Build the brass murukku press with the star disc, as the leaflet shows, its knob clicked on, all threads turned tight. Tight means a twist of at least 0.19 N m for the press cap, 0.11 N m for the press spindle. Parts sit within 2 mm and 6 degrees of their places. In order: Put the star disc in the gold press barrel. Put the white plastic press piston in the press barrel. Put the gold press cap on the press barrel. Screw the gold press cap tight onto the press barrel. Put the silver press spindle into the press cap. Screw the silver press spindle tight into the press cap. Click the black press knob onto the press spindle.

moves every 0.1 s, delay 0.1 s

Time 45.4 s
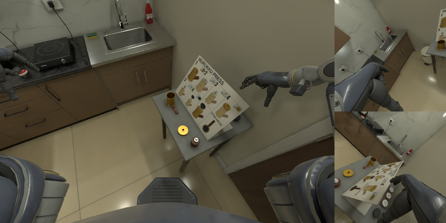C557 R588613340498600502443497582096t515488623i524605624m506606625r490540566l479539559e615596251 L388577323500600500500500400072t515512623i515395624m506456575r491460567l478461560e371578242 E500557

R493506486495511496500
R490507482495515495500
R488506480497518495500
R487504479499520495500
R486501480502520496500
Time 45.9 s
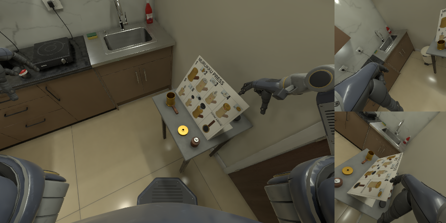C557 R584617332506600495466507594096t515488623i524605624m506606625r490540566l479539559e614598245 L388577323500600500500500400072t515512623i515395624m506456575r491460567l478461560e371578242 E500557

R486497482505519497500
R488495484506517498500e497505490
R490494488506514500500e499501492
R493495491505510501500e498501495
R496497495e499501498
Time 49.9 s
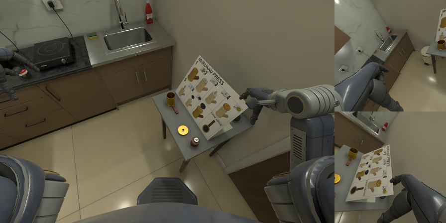C557 R577614324508600503499497600096t515488623i524605624m506606625r490540566l479539559e592622249 L388577324500600500500500400072t515512623i515395624m506456575r491460567l478461560e371578243 E500557

Re475515514
R500500499
hold
Re498501502
hold
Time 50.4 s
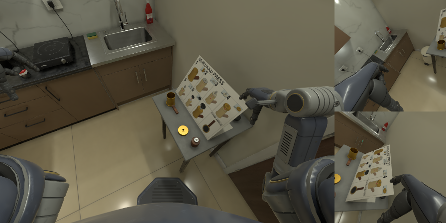C557 R577614324509600502499498600096t515488623i524605624m506606625r490540566l479539559e585626253 L388577323500600500500500400072t515512623i515395624m506456575r491460567l478461560e371578243 E500557

hold
hold
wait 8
B500499501
B499494506
B496484514
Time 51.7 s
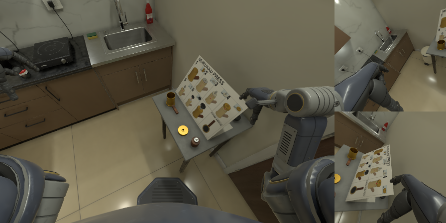C557 R577614324509600503499498600096t515488623i524605624m506606625r490540566l479539559e586626253 L388577324500600500500500400072t515512623i515395624m506456575r491460567l478461560e372578242 E500557

B492472525
B489461535
B488451544
B487444549
B486440553
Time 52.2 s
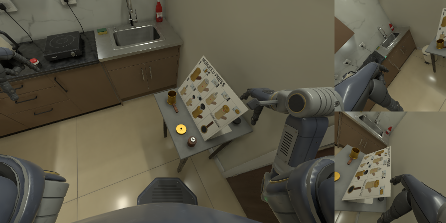C557 R578614324509600503499497600096t515488623i524605624m506606625r490540566l479539559e589626254 L389577323500600500500500400072t515512623i515395624m506456575r491460567l478461560e375578240 E500557

B485438555
B485439556
B486442553
B488448547
B489456540
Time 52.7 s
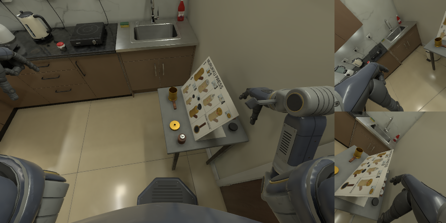C557 R576614324509600503499497600096t515488623i524605624m506606625r490540566l479539559e587626255 L388577324500600500500500400072t515512623i515395624m506456575r491460567l478461560e373578241 E500557

B491466531
B494477521
B497489510
hold
hold
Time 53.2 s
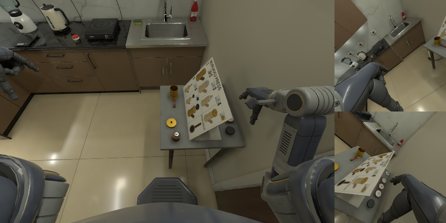C557 R576614324508600503499498600096t515488623i524605624m506606625r490540566l479539559e583626254 L387577324500600500500500400072t515512623i515395624m506456575r491460567l478461560e369578243 E500557

hold
hold
hold
hold
hold
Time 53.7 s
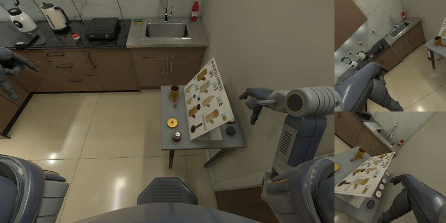C557 R577614324509600503499498600096t515488623i524605624m506606625r490540566l479539559e585626253 L388577323500600500500500400072t515512623i515395624m506456575r491460567l478461560e371578243 E500557

hold
hold
hold
hold
hold
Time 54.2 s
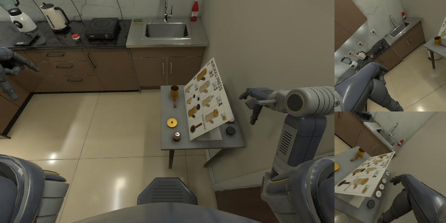C557 R577614324509600502499498600096t515488623i524605624m506606625r490540566l479539559e585626253 L388577324500600500500500400072t515512623i515395624m506456575r491460567l478461560e371578243 E500557

hold
hold
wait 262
R502500500t500501500i500499500m500499500
R510502504t500509501i500488501m500491500
R520505508t500512501i500485501m500488500
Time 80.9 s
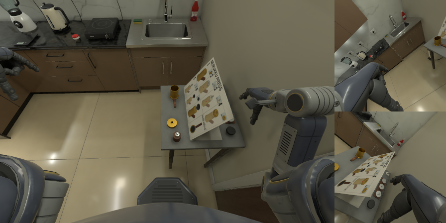C557 R577614324509600503499498600096t515488623i524604625m506606625r490540566l479539559e585626253 L388577324500600500500500400072t515512623i515395624m506456575r491460567l478461560e371578243 E500557

R530513514500501500500t500514501i500487500m500488500
R535522516t500512500i500489500m500488500
R528535512t500511500i500495500m500488500
R517546505t500506500i500494500m500495500
R508551501t500504500m500495500
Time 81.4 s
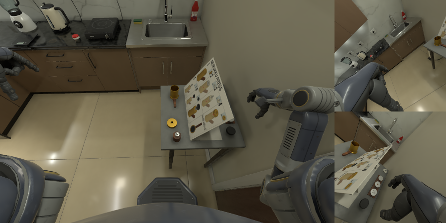C557 R591627331508600502500498600063t515508624i524586625m506586625r490540566l479539559e578629248 L388577323500600500500500400072t515512623i515395624m506456575r491460567l478461560e371578242 E500557

R504551499t500511499i499494500m500496499r500500499l500501499
R503550499t500502500i500499500m501497500l500501500
R503548499t501511499i500495500m500494499r500500499l500500499
R502546499t500496500i500502500m500501500r500500501l500500501
R501544499i500502500m500501500
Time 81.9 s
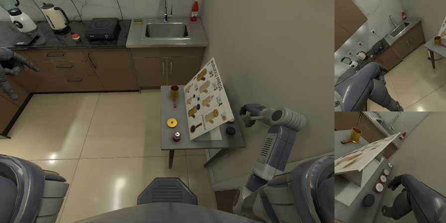C557 R594654332509600502500498600049t515517624i524580625m506580625r490540566l479539559e559635242 L388577324500600500500500400072t515512623i515395624m506456575r491460567l478461560e371578243 E500557

R500543499
R501542498
R501535498r500500499
R501525499
R501513499
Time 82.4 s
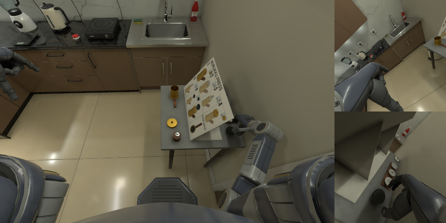C557 R594676331509600502500498600056t515511624i524583625m506582625r490540566l479539560e551636241 L388577324500600500500500400072t515512623i515395624m506456575r491460567l478461560e371578243 E500557

hold
hold
hold
hold
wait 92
R501502508t500503500i500499500m500499500
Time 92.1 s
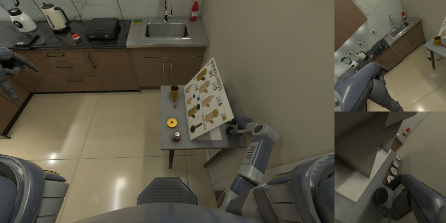C557 R594678332509600502500498600057t515511624i524583625m506582625r490540566l479539560e550636241 L388577324500600500500500400072t515512623i515395624m506456575r491460567l478461560e371578243 E500557

R502504518t500509500i500496500m500496500r500500499l500500498e527498502
R503506524t500505500i500498500m500498500r499500500l500500499e536497505
R505507526t500499500l501500500
R503506528501501500500m500501500r500500501l500500501
R503505528501502500500
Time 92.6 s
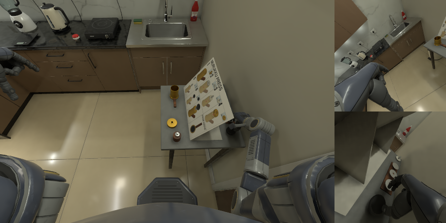C557 R595681343509600502500498600050t515516624i524580625m506580625r490540566l479539559e567633245 L388577324500600500500500400072t515512623i515395624m506456575r491460567l478461560e371578243 E500557

R502504527501502500500
R501502526501502500500
R501502525500503500500
R501501525500503500500
R501501524501505500500
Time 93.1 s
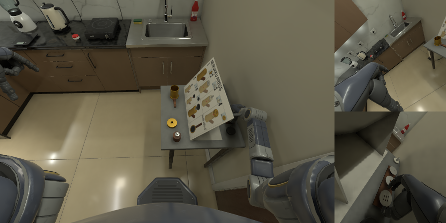C557 R596683358509600501505498600053t515513624i524581625m506581625r490540566l478539560e578629256 L388577323500600500500500400072t515512623i515395624m506456575r491460567l478461560e371578243 E500557

R501501523501507500500
R500501521501510500500
R500500519500512500500
R500500517500512500500
R500500514501511500500
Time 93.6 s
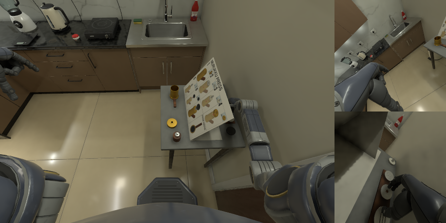C557 R596683370509600500522498598053t515513624i524581625m506581625r490540566l478539560e579625268 L388577323500600500500500400072t515512623i515395624m506456575r491460567l478461560e371578242 E500557

R500500507501507500500
hold
hold
hold
hold
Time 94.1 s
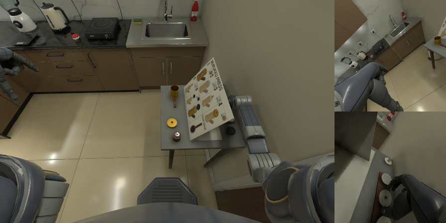C557 R596684373509600500530497595053t515513624i524581625m506581625r490540566l478539560e579624270 L388577323500600500500500400072t515512623i515395624m506456575r491460567l478461560e371578242 E500557

hold
hold
hold
R501500499
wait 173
R500504499
R500507499
R500508500
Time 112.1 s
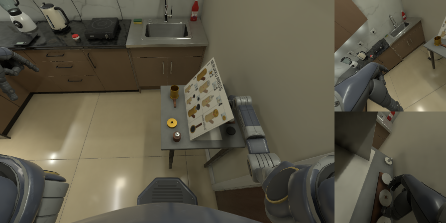C557 R596685373509600500530497595053t515513624i524581625m506581625r490540566l478539560e578624270 L388577323500600500500500400072t515512623i515395624m506456575r491460567l478461560e371578242 E500557

R500507500
R500505499
hold
hold
Rt500504500i500496500m500496500
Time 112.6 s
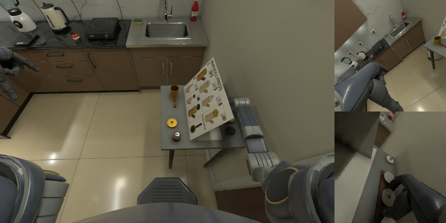C557 R596688373509600500530497595053t515513624i524581625m506581625r490540566l478539560e578624271 L388577323500600500500500400072t515512623i515395624m506456575r491460567l478461560e371578242 E500557

Rt500505500i500495500m500495500
Rt500505500i500495500
Rt500499500i500495500m500499500
Rt500503500i500499500r500500499l501500499
Rr500501498l501500498
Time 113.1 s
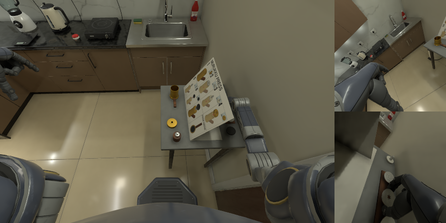C557 R596688373509600500530497595047t515515624i524576626m506577625r490540566l479539559e578624271 L388577323500600500500500400072t515512623i515395624m506456575r491460567l478461560e371578242 E500557

Rt501505500m500499500r500500497
Rl500500498
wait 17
Rt499503500i500498500r500501499
hold
hold
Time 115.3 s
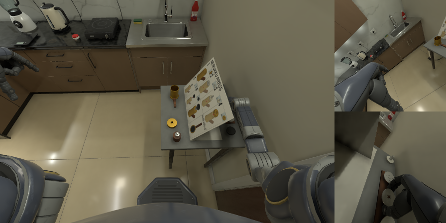C557 R596688373509600500530497595047t515516625i524577626m506578625r490541563l479539557e578624271 L388577323500600500500500400072t515512623i515395624m506456575r491460567l478461560e371578242 E500557

hold
hold
hold
hold
hold
Rt501503500
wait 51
R500493499 L499507499501505501500
R500488498500499500500e505498498 L496515500503510501500
R501488492500494500500 L494519501504513502500
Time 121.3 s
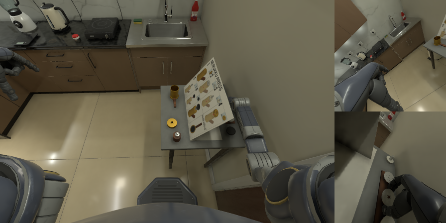C557 R595686373509600500530497595047t515516625i524577626m506578625r490541562l479539557e579624270 L387579323499600501495501400072t515512623i515395624m506456575r491460567l478461560e372582241 E500557

R501491484500489500500 L494521501504515502500
R500495477500486500500 L494521500504515502500
R500497473500486500500 L494521500504515502500
R500498470500489500500 L494521501503515502500
R500497468500492500500 L494522501503515502500
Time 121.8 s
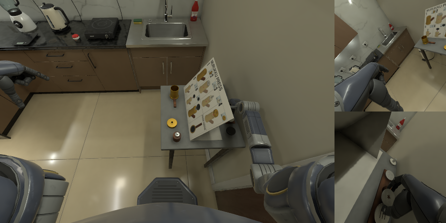C557 R595683363509600502509497600047t515516625i524577626m506578625r490541562l479539557e578628257 L383591325497600509468507406072t515512623i515395624m506456575r491460567l478461560e376593239 E500557

R500497467500495500500 L494522502504515502500e506512497
R500497466499496500500 L494522501504515502500
R499495463 L494521500504515502500
R499493460500499500500 L494521501504515502500
R498492458500499500500 L493521501504515503500
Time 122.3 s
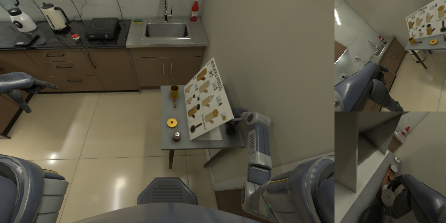C557 R595681344509600503501497600047t515516625i524577626m506578625r490541562l479539557e563634243 L380603327498599516442512419072t515512623i515395624m506456575r491460567l478461560e380599239 E500557

R496491457 L493522501504515503500
R491487457499496501500 L494522501504515502500
R486483456499494501500 L494522502503515502500
R482480456499492500500 L494521502503515502500
R479478456499490500500e458491498 L494520501504515502500
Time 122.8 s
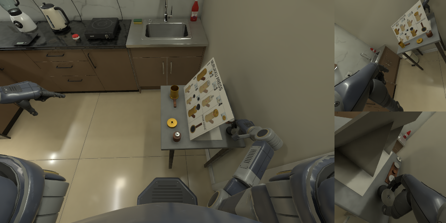C557 R590673321509600504494497600047t515516625i524577626m506578625r490541562l479539557e534634241 L376615328499597523421514440072t515512623i515395624m506456575r491460567l478461560e382602242 E500557

R474478458499488501500 L494519500504514502500
R469479463499486501500 L496516500503511502500
R462482472499482501500 L499508500502506502500
R455484482499479500500 L500502500500502501500
R451487490499477500500e483491488 L501499499
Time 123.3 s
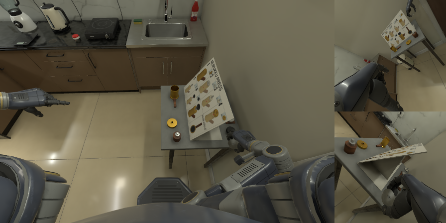C557 R573662303508599506468497595047t515516625i524577626m506578625r490541562l479539557e517628238 L374624329501596528411514456072t515512623i515395624m506456575r491460567l478461560e382603245 E500557

R450489496499476501500e489493486 Le498497498
R450490502499475501500e498497485
R451491508499474501500e508501486
R453493518500474501500e524510492
R458494526500476501500e540518501
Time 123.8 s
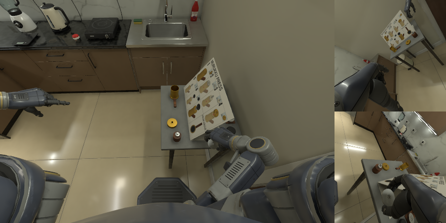C557 R546656305505600508429498570047t515516625i524577626m506578625r490541562l479539557e518628231 L374624329501596528411514456072t515512623i515395624m506456575r491460567l478461560e382602244 E500557

R463496529500478501500e553521511
R468496531500480501500
R471498529500481501500
R473499526500482501500e586503537
R475498526500483501500e569493546
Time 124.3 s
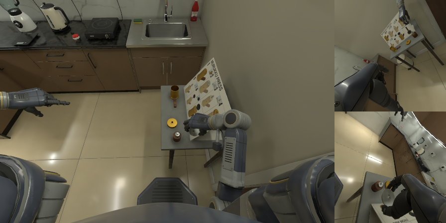C557 R526654320502600508407499536047t515516625i524577626m506578625r490541562l479539557e557635243 L374624329501596527411514456072t515512623i515395624m506456575r491460567l478461560e382602244 E500557

R477496524501486501500e543489545
R482496519501490501500
R490497510501495502500
R498498503
R501499500501500501500
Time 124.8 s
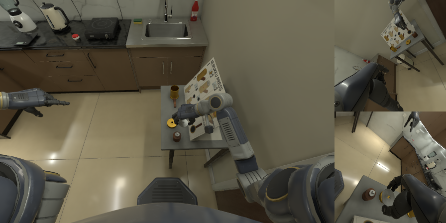C557 R516654329499600509401498517047t515516625i524577626m506578625r490541562l479539557e570631258 L374624329501596527411514456072t515512623i515395624m506456575r491460567l478461560e382602243 E500557

hold
hold
hold
hold
R502499500 L502498499
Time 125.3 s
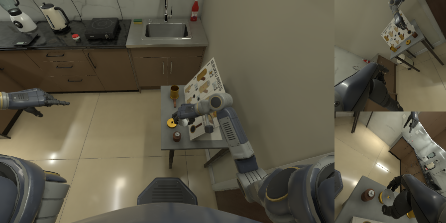C557 R516654329499600509402497517047t515516625i524577626m506578625r490541562l479539557e570631258 L374624329501596527411514456072t515512623i515395624m506456575r491460567l478461560e382602244 E500557

hold
hold
hold
hold
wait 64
B501504497
